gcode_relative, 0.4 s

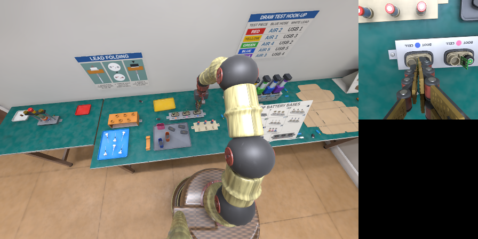R 654 51 89, 0 0 -100, -12 99 0, 0. Base. Camera 47 193 930, 51 0 -86, 1 -100 0

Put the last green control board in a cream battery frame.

G91 G1 X-0.1 Y0.0 Z-9.0 A0.0 B0.0 C0.0 S0.0
